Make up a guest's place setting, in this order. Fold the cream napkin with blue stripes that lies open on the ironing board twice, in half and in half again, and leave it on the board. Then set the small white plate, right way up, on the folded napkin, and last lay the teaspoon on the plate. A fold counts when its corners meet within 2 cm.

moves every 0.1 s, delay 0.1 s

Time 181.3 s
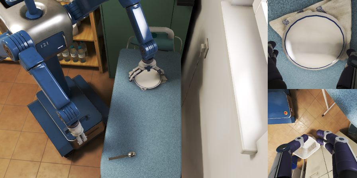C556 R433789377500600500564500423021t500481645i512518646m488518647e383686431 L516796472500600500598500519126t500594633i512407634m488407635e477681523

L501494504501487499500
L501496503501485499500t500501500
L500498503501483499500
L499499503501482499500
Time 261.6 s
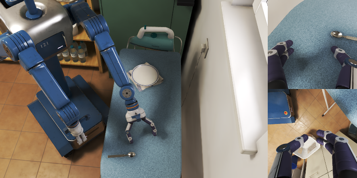C556 R433789377500600500564500423021t500481645i512518646m488518647e383686431 L509792379530570436406511468099t500559646i512442646m488442646e452702476

L494492511
L495494510
hold
hold
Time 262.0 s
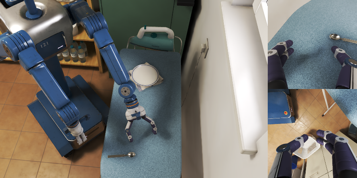C556 R433789377500600500564500423021t500481645i512518646m488518647e383686431 L509789380530570436406511468100t500559646i512442646m488442646e451700477

hold
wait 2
L494502511
hold
hold
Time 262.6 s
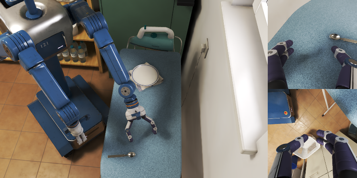C556 R433789377500600500564500423021t500481645i512518646m488518647e383686431 L509789380530570436406511468100t500559646i512442646m488442646e451700477

hold
Lt500502500i500497500m500497500
Lt500508501i500492501m500492501
Lt500513500i500487501m500488501
Lt500512499i500487500m500489500
Lt500508499m500492499
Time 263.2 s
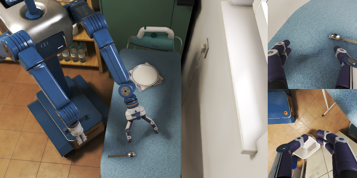C556 R433789377500600500564500423021t500481645i512518646m488518647e383686431 L508789380530570436406511468120t500569646i512432647m488432647e451700477

hold
Lt500502500i500499500
hold
Lt500495500i500506500m500506500
L493501509499501500500t500488500i500512500m500513500
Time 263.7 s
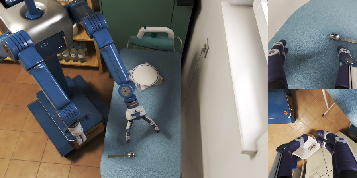C556 R433789377500600500564500423021t500481645i512518646m488518647e383686431 L508789380530570436406511468126t500574646i512427647m488428647e451700477

L492501507499502500500t500488500i500511500
L489501505499503500500t500490500i500511500m500511500
L487500503499504500500t500493500i500511500m500512500
L484499501499505500500t500494500i500511500m500512500
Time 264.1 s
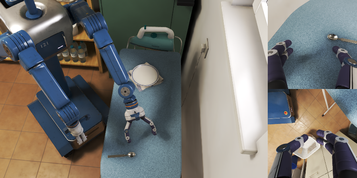C556 R433789377500600500564500423021t500481645i512518646m488518647e383686431 L507789378528570435405511471104t500561646i512440647m488441647e451701476

L483499500499506500500t500495500i500511500m500512500
L482499498499507500500t500494500i500511500m500512500
L482499497499507499500t500493500i500511500m500512500
L481498496499507499500t500491500i500511500m500512500
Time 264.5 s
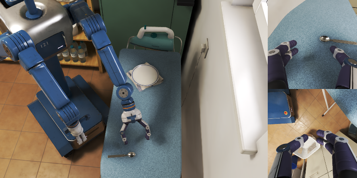C556 R433789377500600500564500423021t500481645i512518646m488518647e383686431 L501788374523570432403512479083t500554646i512454647m488456647e449701475

L481498496499507500500t500491500i500512500m500505500
L482498496499507500500t500491500i500505500m500505500
L481498496499508500500t500491500i500505500m500503500
L482498496500507500500t500491500m500503500
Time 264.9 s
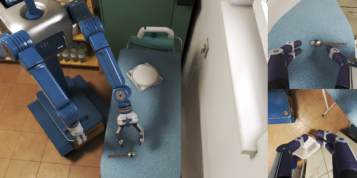C556 R433789377500600500564500423021t500481645i512518646m488518647e383686431 L494787368516570430401513490061t500543646i512464647m488465647e447704473

L482497495500507500500t500498499i500504499m500503499
L481497495499507500500t500488498i500512498m500511498
L482498495499507500500t500496499i500503499m500503499
L483498495499506500500t500485497i500509498m500509498
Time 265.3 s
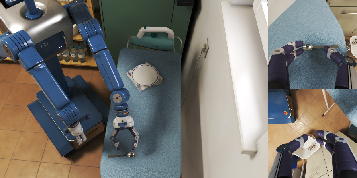C556 R433789377500600500564500423021t500481645i512518646m488518647e383686431 L488787363509570429401513500044t500533645i512472646m488472645e446706472

L484498496499506501500t500501501i500495501m500495501
L485499497499505501500
L486501497499503500500
L488502497499502500500
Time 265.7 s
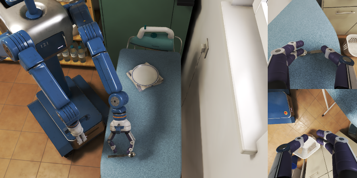C556 R433789377500600500564500423021t500481645i512518646m488518647e383686431 L484787360505570428401513506046t500532645i512469646m488469646e446709471

L490502499
L491502501i500499500
L492501502
L493501503
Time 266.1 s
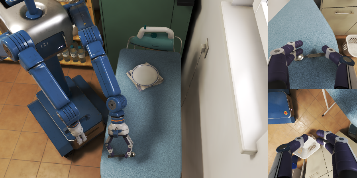C556 R433789377500600500564500423021t500481645i512518646m488518647e383686431 L482789356504570428401513506049t500534646i512468647m488467646e446714469

L493500505
hold
hold
hold
L494500507499501500500
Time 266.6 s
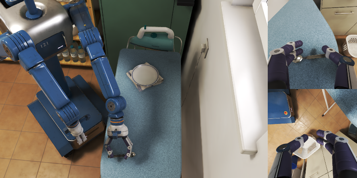C556 R433789377500600500564500423021t500481645i512518646m488518647e383686431 L482789355504570428401513506049t500534646i512467647m488467646e445715468

L494503505498501500500
L494506504
L493508504497501500500
L493509505
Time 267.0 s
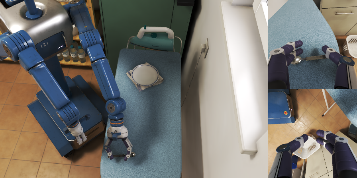C556 R433789377500600500564500423021t500481645i512518646m488518647e383686431 L481792354504568427401513507049t500534646i512467647m488467646e446718468

L493508506497500500500
L494506508
L494505509
L495503509
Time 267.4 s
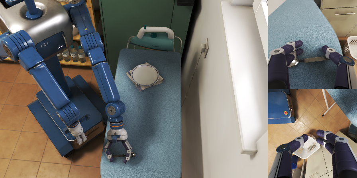C556 R433789377500600500564500423021t500481645i512518646m488518647e383686431 L481796353505567426401514506049t500534646i512467647m488467646e446721467

L495502510500501501500
L495500512501501501500
L495499514502501500500
L495499516503501500500
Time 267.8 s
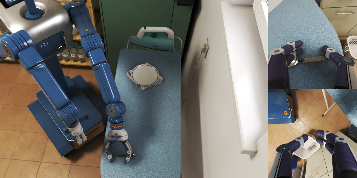C556 R433789377500600500564500423021t500481645i512518646m488518647e383686431 L481797353504567426401513506049t500534646i512467647m488467646e447723467

L494499518505501500500
L495499519506501500500t500501500
L495499520507501501500
L495499520508501501500
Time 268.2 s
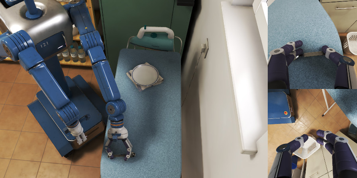C556 R433789377500600500564500423021t500481645i512518646m488518647e383686431 L481797357504573432401512508049t500533646i512467647m488467646e446720468

L496499519508500500500
L496499519507500500500
L495500519507501501500t500501500
L495501519508501501500t500502500
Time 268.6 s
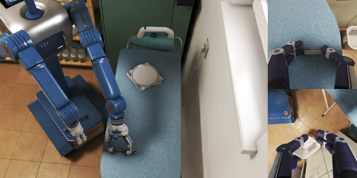C556 R433789377500600500564500423021t500481645i512518646m488518647e383686431 L481797362504580440401511508049t500534645i512467647m488467646e446716468

L496502518508501501500
L495502516506501500500
L495502513504501500500
L494503511
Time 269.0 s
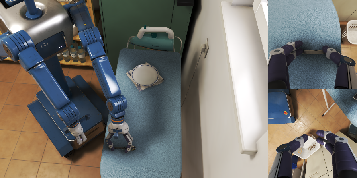C556 R433789377500600500564500423021t500481645i512518646m488518647e383686431 L482797366503585447401510510051t500535645i512467647m488467646e446715469

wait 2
Lt500500501
hold
L495503510501501501500
L495503512503501501500
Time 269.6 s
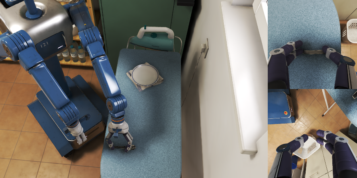C556 R433789377500600500564500423021t500481645i512518646m488518647e383686431 L481797367503585448401509510050t500534646i512467647m488467646e446714469

L496503516505501500500
L497503520506500500500t500501499
L497503524508500501500
L498503525509501501500
